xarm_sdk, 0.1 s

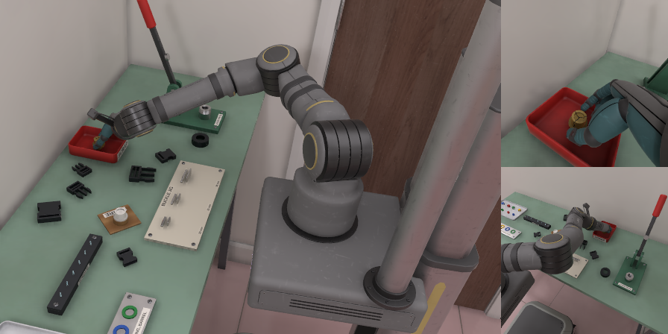R 578 -245 29, 57 3 -82, 5 -100 0, 21, tips 12 16 104, 13 63 105, 5 37 60. Base. Camera 198 792 827, 1 -79 -61, -99 -10 12
arm.set_servo_cartesian([578.5, -244.6, 28.8, -179.8, -34.7, 3.0])
arm.set_gripper_position(224)
arm.move_thumb(12.5, 16.0, 104.0)
arm.move_index(12.5, 62.9, 105.0)
arm.move_middle(5.3, 36.8, 60.2)
base.move(0.0, 0.0, 0.0)

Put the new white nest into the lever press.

arm.set_servo_cartesian([569.5, -238.0, 56.5, -179.8, -34.7, 3.5])
arm.set_gripper_position(319)
arm.move_thumb(12.5, 9.9, 104.0)
arm.move_index(12.5, 68.9, 105.0)
arm.move_middle(5.3, 36.9, 61.8)
base.move(0.1, 0.2, 0.0)
